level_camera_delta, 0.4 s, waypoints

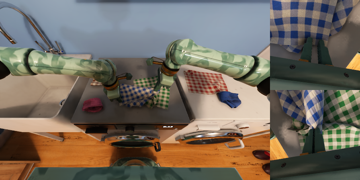R 112 366 299, -20 98 2, 13 0 99, 2. L -83 423 272, 16 99 4, 17 1 -99, 14. Base. Head 0 52. Camera 1297, 0 79 62, 100 0 0

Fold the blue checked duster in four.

R500500500500500500499 L503503494508499519514 B500500500 E501500
